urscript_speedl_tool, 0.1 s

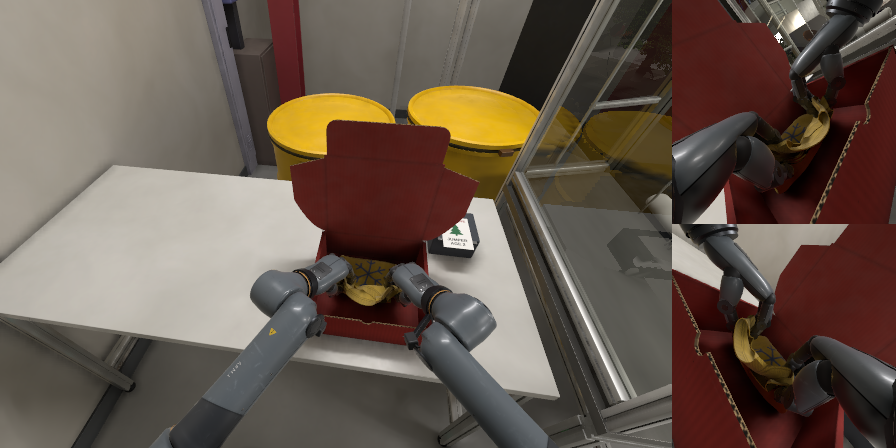R 136 610 373, -14 94 32, -37 -35 86, 2, tips 16 38 123, 24 56 124, 6 57 124, -13 52 121. L 17 612 389, 24 94 25, -63 35 -70, 3, tips 15 -37 123, 24 -57 125, 6 -57 125, -13 -51 121. Base. Head 7 46. Camera 669, 0 72 70, 100 0 0

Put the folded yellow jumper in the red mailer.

speedl(in_tool([0.008, -0.010, 0.003, 0.06, -0.02, -0.01]), a=5) # right
rq_move(255) # right
set_thumb([0.000, 0.000, 0.000]) # right
set_index([0.000, 0.000, 0.000]) # right
set_middle([0.000, 0.000, 0.000]) # right
set_ring([0.000, 0.000, 0.000]) # right
speedl(in_tool([0.002, 0.009, 0.016, -0.04, 0.00, 0.00]), a=5) # left
rq_move(255) # left
set_thumb([0.000, 0.000, 0.000]) # left
set_index([0.000, 0.000, 0.000]) # left
set_middle([0.000, 0.000, 0.000]) # left
set_ring([0.000, 0.000, 0.000]) # left
set_base([0.000, 0.000, 0.00])
set_head([0.00, 0.00])
